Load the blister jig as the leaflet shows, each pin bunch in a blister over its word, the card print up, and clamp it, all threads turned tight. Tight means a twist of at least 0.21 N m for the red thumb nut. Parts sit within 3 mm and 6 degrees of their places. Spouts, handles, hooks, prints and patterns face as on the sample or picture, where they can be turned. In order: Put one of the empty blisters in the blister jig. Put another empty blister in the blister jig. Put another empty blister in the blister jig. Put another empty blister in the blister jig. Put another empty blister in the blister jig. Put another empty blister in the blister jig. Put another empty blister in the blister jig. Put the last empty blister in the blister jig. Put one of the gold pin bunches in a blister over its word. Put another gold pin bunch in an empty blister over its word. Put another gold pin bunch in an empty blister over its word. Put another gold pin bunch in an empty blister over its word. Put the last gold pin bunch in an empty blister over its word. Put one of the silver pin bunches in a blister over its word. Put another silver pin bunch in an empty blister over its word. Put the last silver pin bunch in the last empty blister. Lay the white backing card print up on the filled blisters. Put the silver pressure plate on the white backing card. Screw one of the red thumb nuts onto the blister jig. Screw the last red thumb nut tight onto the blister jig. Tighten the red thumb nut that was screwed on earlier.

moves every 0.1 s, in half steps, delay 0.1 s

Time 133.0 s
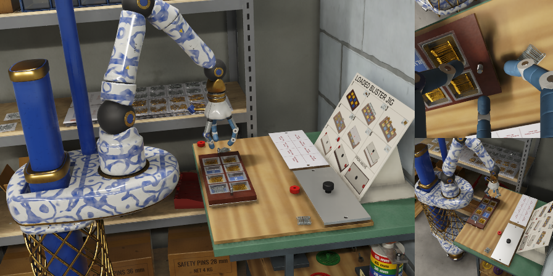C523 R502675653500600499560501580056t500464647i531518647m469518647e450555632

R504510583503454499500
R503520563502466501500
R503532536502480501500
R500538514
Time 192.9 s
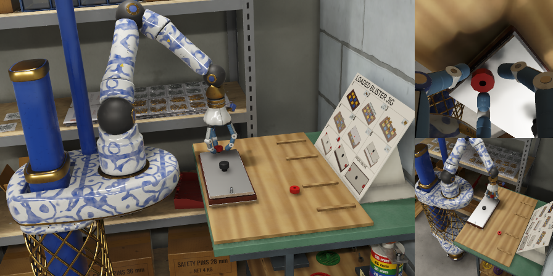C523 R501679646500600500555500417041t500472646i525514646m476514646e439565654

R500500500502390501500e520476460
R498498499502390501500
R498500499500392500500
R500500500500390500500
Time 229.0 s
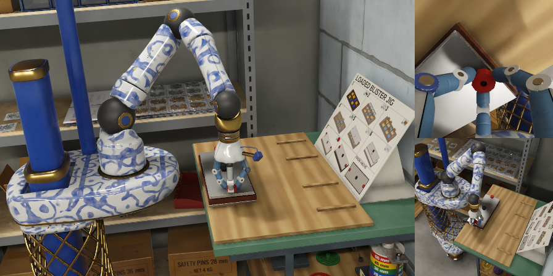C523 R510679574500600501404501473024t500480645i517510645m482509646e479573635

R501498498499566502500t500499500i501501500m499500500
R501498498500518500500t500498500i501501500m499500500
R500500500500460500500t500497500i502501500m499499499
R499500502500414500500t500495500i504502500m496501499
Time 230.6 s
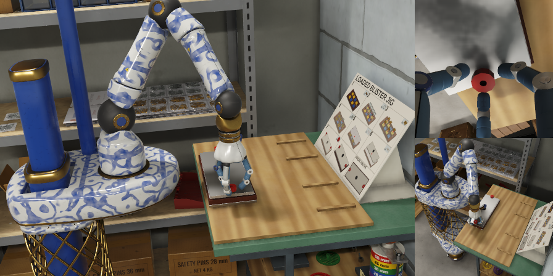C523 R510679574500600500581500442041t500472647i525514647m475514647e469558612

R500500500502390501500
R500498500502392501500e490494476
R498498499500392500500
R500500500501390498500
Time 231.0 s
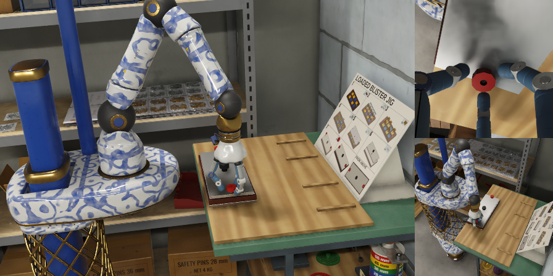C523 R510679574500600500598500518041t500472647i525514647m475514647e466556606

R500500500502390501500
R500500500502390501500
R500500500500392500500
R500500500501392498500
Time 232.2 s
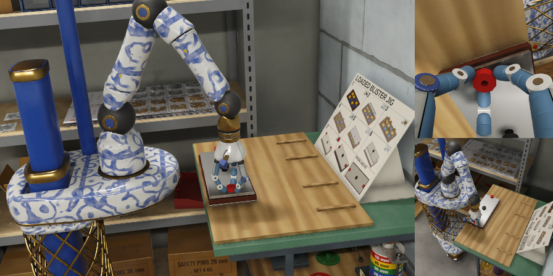C523 R510679574500600500421500562026t500480647i518511648m481510647e461554593

R500500500500496500500t500511494i485490491m516492491
Rt500515493i482488490m518490490
hold
Rt500513494i484489490
hold
R501496498i484488490
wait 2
R501496498500546500500
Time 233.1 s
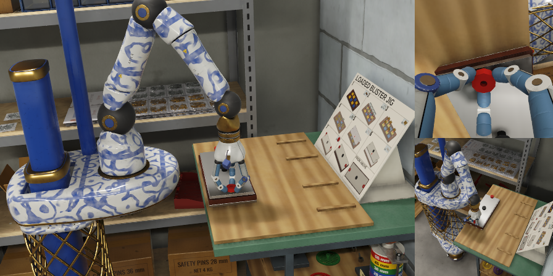C523 R510679574500600500420500561023t500481646i516511646m483510646e461554593

R501496498500590500500
R501496498500610500500
R501496498500610500500e508500524
R501496498498612499500
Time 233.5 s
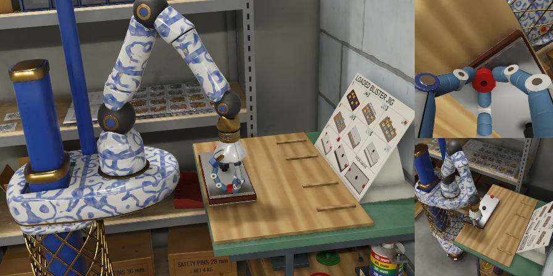C523 R510679574500600500470500595023t500481646i517510646m484511646e463554596

R501496498497612501500m515489491
R501496498499612502500
R501496498500610500500
R501496498498612499500
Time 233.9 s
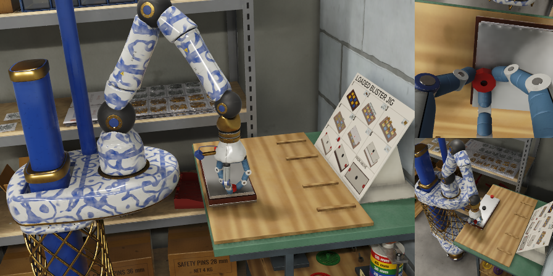C523 R510679574500600500548500588023t500481646i517509646m484511646e465555601

R498496499498612499500m514488492
R498496499500612500500e510506528
R500496500500612500500
R500496500500612500500
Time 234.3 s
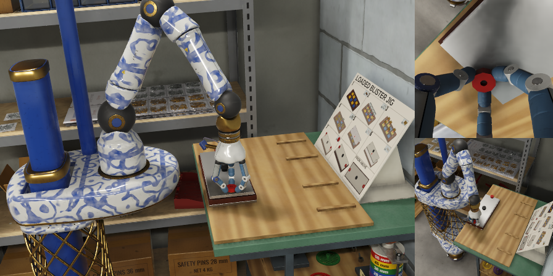C523 R510679574500600500597500526023t500480646i517509646m484510646e467556606

R500496500500610500500
R500496500499610502500
R500496500497608501500
R500496500498608499500e513514538
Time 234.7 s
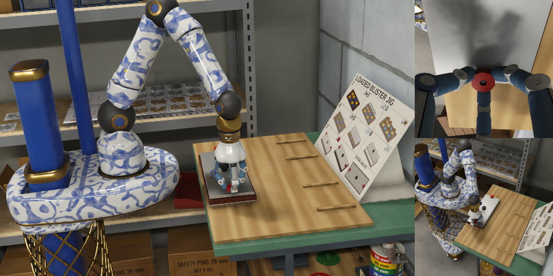C523 R510680574499600500585500447023t500480646i517509646m484509646e469558612

R500496500500610500500
R500496500500610500500
R500496500498610499500
R500496500498608499500
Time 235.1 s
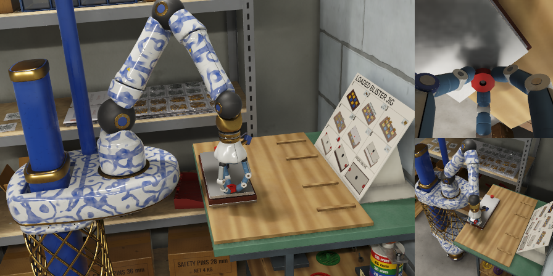C523 R510680574500600500521500402023t500480646i517509646m483509646e472561620

R500496500500610500500e519526544
R502496501500610500500
R502496501499610502500t500515493i485490491m514488491
R503496499497610501500
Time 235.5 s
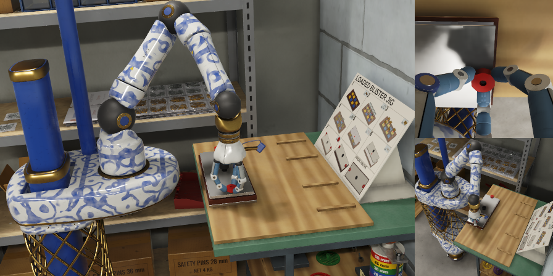C523 R510680574500600500444500417023t500480646i516510646m483510646e476567629

R503498499498608499500t500511495i488492494m511491493
R501496498498608499500t500503499i496497498m505497498
R501496498500602500500t500499500i501499500m501500500e519538537
R503498499500566500500t500498500i501500500m500501500
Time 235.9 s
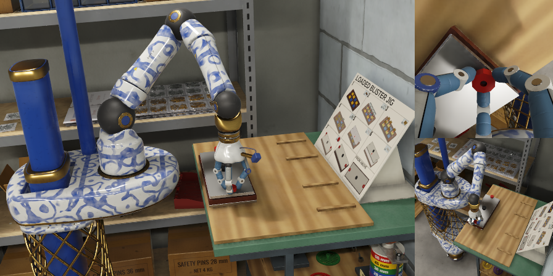C523 R510680574500600500402500482025t500480646i516511646m482510647e480575637

R500498500500516500500t500497500i502500500m499500500
R498500499500458500500t500497500i501500499m498498499
R498500499500414500500t500494500i505502499m495500499
R500500500500394500500i506503500m494502499
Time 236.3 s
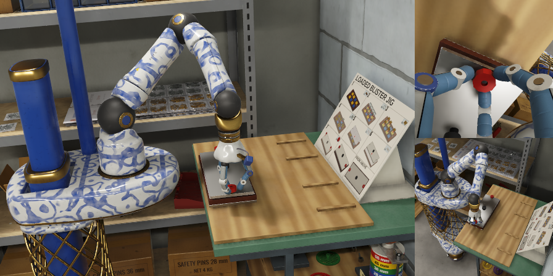C523 R510679574501600500402501480030t500477646i519512646m480512647e479572635

R500500500502392501500m496503500
R500500500502392501500t500498500e481470463
R500498500500392500500i501500500
R499498502500390500500
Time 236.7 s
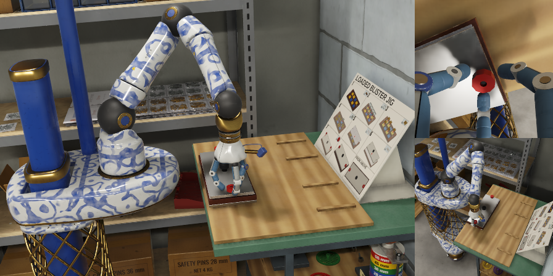C523 R510679574500600500446500416040t500472646i524514646m475514647e475566627

R498500499500392500500
R498500499500392500500
R500500500502392501500e486480464
R500498500502390501500
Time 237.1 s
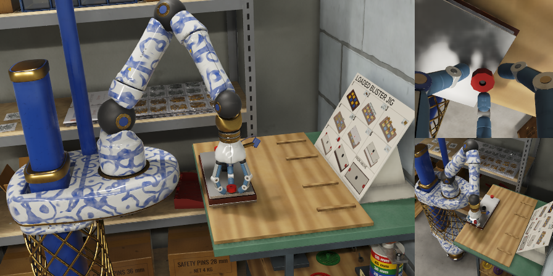C523 R510679574500600500522500402041t500472646i524514646m475514647e471560618

R500500500502392501500
R500500500501392498500
R500500500501392498500e489488471
R500498500502392501500
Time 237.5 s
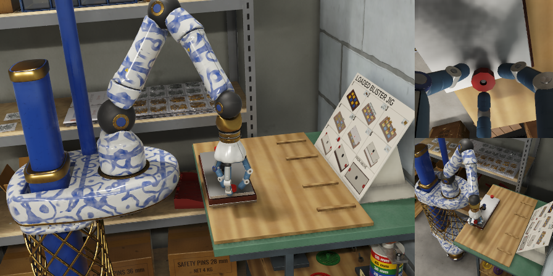C523 R510679574500600500586500448041t500472646i524514646m475514647e468557611

R500498500502392501500
R500500500500392500500
R500500500500392500500
R500500500500392500500
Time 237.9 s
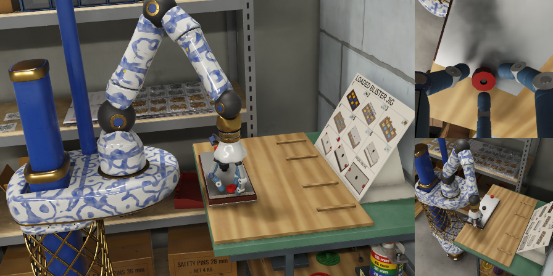C523 R510679574500600500597500525041t500472646i524514646m475514647e466555605

R500500500502392501500
R500500500502392501500
R500500500501392498500t500502500i498499500m502498500e492498483
R500500500501390498500t500507500i493496500m507496500
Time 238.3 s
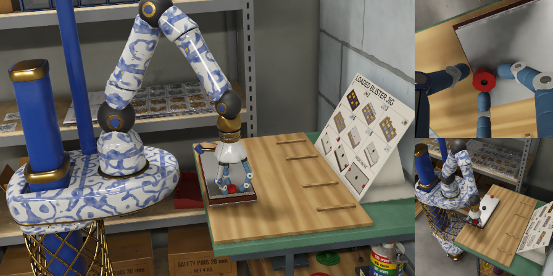C523 R510679574500600500549500587041t500472646i524514646m475514647e464555600

R498498499500398500500t500511500i490494500m510494500
R500498500500436500500i493496500m507496500
Rt500503499i495497498m505497498
R500500500t500506496i489493493m512494493
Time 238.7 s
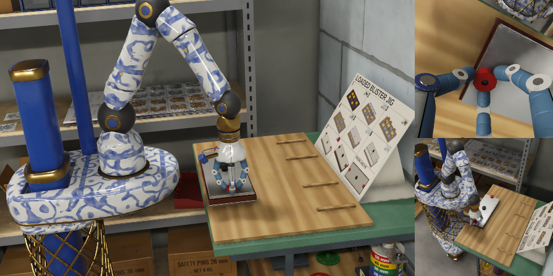C523 R510679574500600500493500600026t500480647i518511647m481510647e463554597

Rt500512493i483489489m518491489
Ri483489490m518491490
hold
R500498500500524500500m517492491
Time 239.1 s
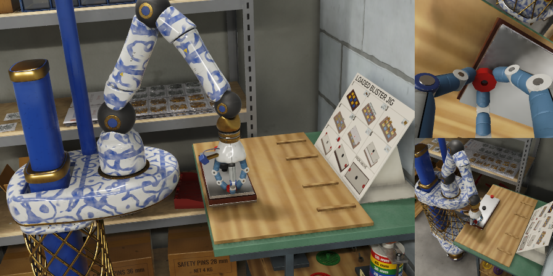C523 R510680574500600500493500600023t500481645i517511646m483509646e463554597

R500498500500568500500
R498498499500600500500
R498498499499612502500
R500498500499612502500
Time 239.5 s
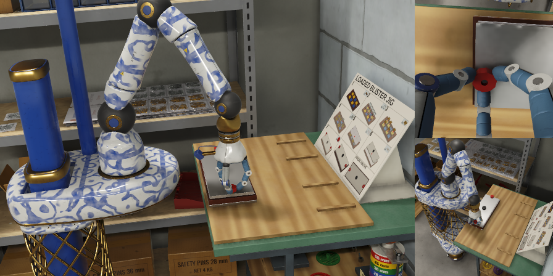C523 R510680574500600500553500585023t500481645i518510646m483510646e464555600

R500498500500612500500e510504528
R500498500498612499500
R500498500498612499500
R500498500500610500500
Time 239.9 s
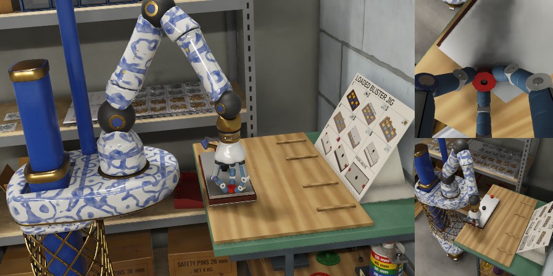C523 R510680574500600500598500519023t500480645i518509646m484509646e467556606

R500498500500612500500
R500498500499612502500i482492490m515491491
R502498501499612502500e515512539
R502498501498612499500
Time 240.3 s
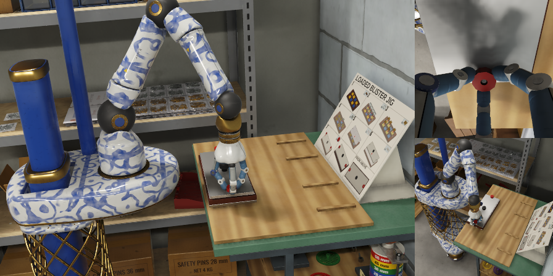C523 R510680574499600500580501440023t500480645i517509646m483509646e469558612

R502498501498612499500
R502498501500604500500i484492492
R503498499500592500500e514518536
R503498499498584499500
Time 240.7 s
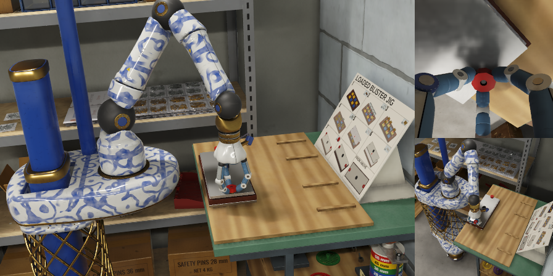C523 R510680574500600501517501401023t500480645i517510645m482508646e472561620

R503498499498582499500
R503498499500582500500
R503498499499582502500
R503496499499580502500
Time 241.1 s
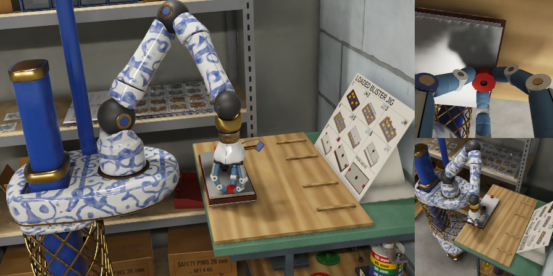C523 R510680574500600500458500409023t500481645i517510646m482509646e475565626

R501496498498580499500
R502498497498564499500e513520528
R502498497500532500500
R502498497500510500500
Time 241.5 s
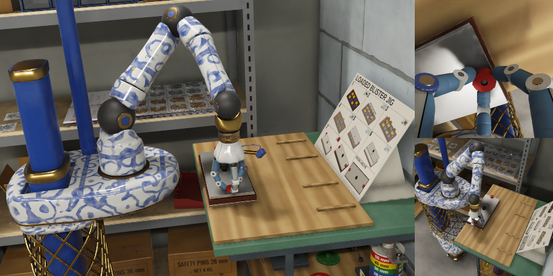C523 R510680575500600500424500435023t500481645i517510646m483510646e477569631

hold
hold
R502496497500526500500
R502496497500554500500
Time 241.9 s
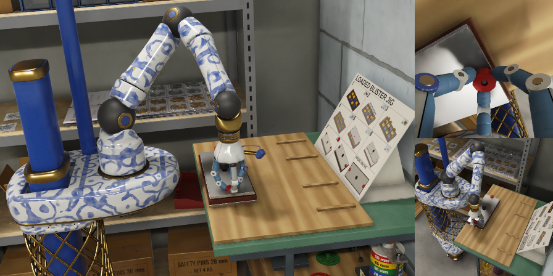C523 R510680575500600500419500441023t500481645i518510646m483510646e478570632

R502498497500566500500
R502498497498564499500i483492491m516489491
R501496496497542501500i481494491m514487491
R501498496499516502500i480496491m512484491
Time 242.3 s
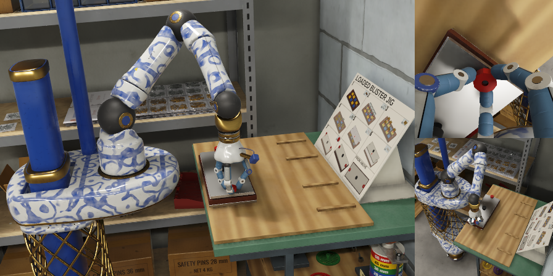C523 R510680575500600500402500479023t500481645i519507646m485513646e479573636

R499498497
Ri481499492m513482490
Rt500508496i486499494m512489493
Rt500503499i495500498m504495498
Rt500499500i501500500m500501500
Rt500499500i501501500m499500500
Rt500498500i501501500m499500500
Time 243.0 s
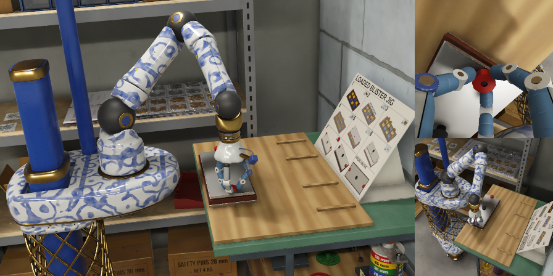C523 R510680574500600500402500480027t500479645i519507646m482515647e480573636

Rt500498500i502501500m498500500
Rt500495500i505504500m495502499
Rt500495501i505505501m494501500
Rt500496501i504505501m495500500
Rt500497501
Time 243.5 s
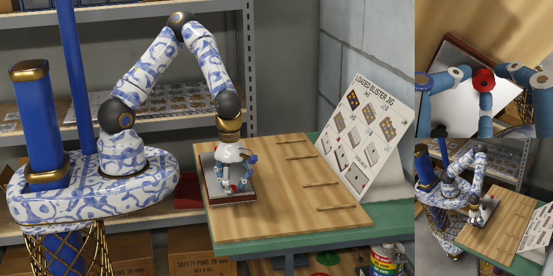C523 R510679574500600500402500480038t500474646i524512647m477515646e479573636

Ri501502500
Rm499499500
R500500500500492500500i500501500
R500500500500456500500
R500500500501414498500e487474472
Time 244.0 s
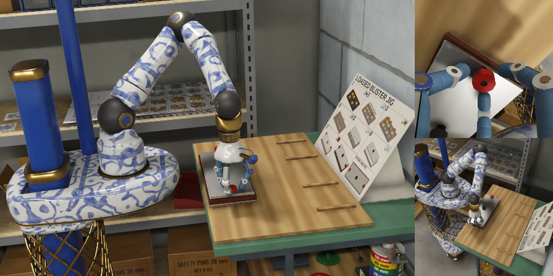C523 R510680574500600500403500474040t500472646i525514647m476514646e479572635

R498498499503392499500
R498498499502390501500
R500498500500388500500
R500500500500388500500
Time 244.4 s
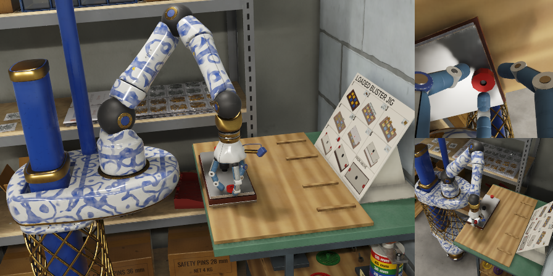C523 R510680574500600500449500414041t500472646i525514647m475514646e475565626

R500500500500390500500
R500500500500390500500e484480463
R500500500502388501500
R500498500502390501500
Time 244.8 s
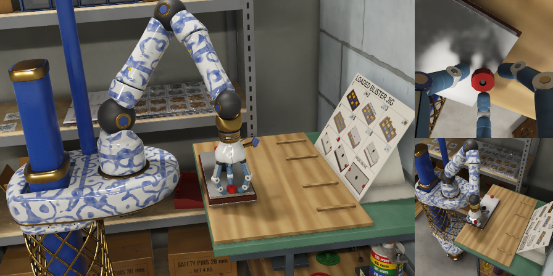C523 R510680574500600500528500404041t500472646i525514647m475514646e471560618

R500498500503390499500
R500500500501388498500
R500500500500390500500
R500500500502388501500e491492474
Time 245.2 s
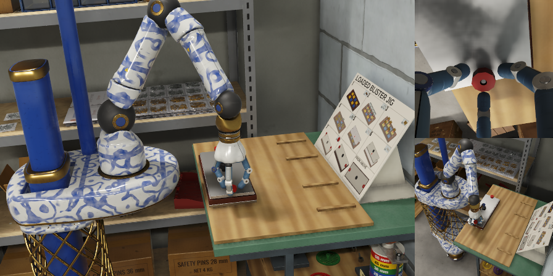C523 R510680574500600500589500455041t500472646i525514647m475514646e468557610

R500498500502390501500
R500500500500390500500
R500500500500390500500
R500500500502388501500
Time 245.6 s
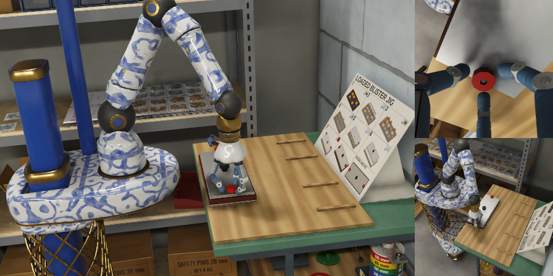C523 R510680574500600500594500534041t500472646i525514647m475514646e466555604

R500498500503388499500
R500500500501390498500
R500500500500390500500
R500500500500396500500t500503500i497499500m502499500e496498488
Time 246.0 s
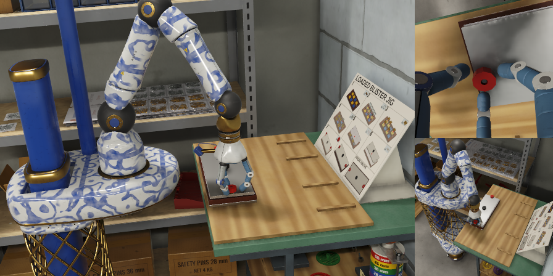C523 R510680574500600500539500592041t500472646i525514647m475514646e464554599

R500498500500434500500t500508500i492496500m507496500
Rt500512500i489494500m510494500
R500500500t500503500i498499500m503498500
Rt500503498i494497497m504498498
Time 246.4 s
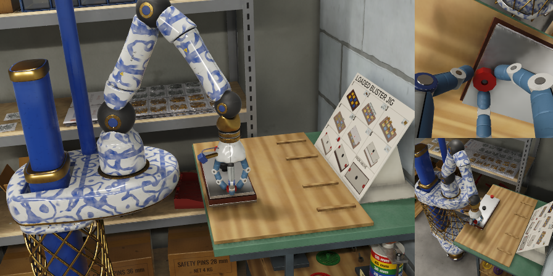C523 R510679574500600499501500600026t500480647i519511648m482510647e463554598

Rt500507496i488493493m510495494
Rt500509496i487492493m511494494
hold
R500498500500504500500
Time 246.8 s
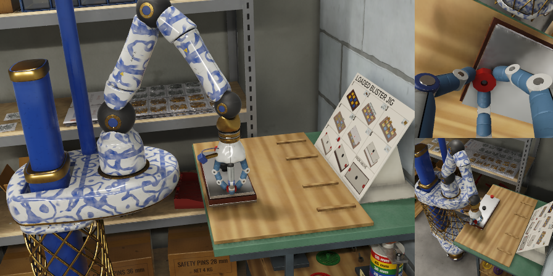C523 R510680574500600500501500600024t500481646i518511646m483510645e464554598

R500498500500528500500
R501498498500552500500
R500498500500564500500m508493495
R500498500500564500500t500508496i485495493m508491495
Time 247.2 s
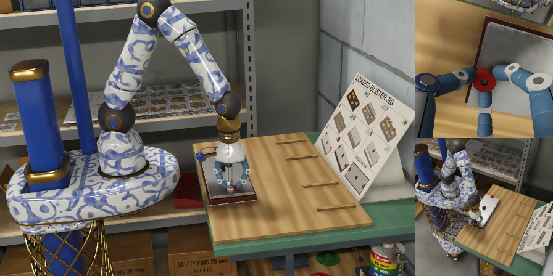C523 R510680574500600500526500597024t500481646i520508646m485512645e464555600

R498498499500542500500t500509495i482496492m508489494
Rt500511495i480495491m510487493
Rt500511494i479495490m510486492
Rt500511495
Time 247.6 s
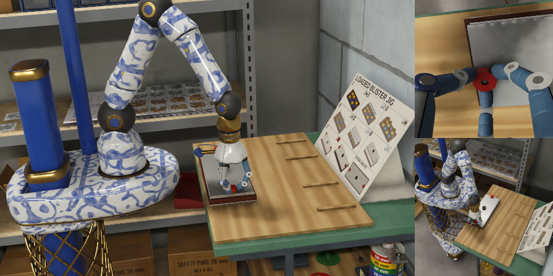C523 R510680574500600500549500587024t500481645i520508646m485513645e465555600

R499498502500506500500i479496490m510485493
R499498502500528500500
R500498500500554500500
R499498502500568500500i478498490m509485492
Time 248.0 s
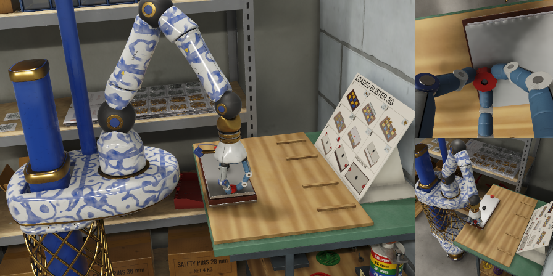C523 R510680574500600500559500581023t500481645i520506646m485510645e465555601

R498498503500566500500i476500490m508488493
R498498503500542500500i475502490
R503498499i478505491m510485492
Rt501511495i479507492m511483492
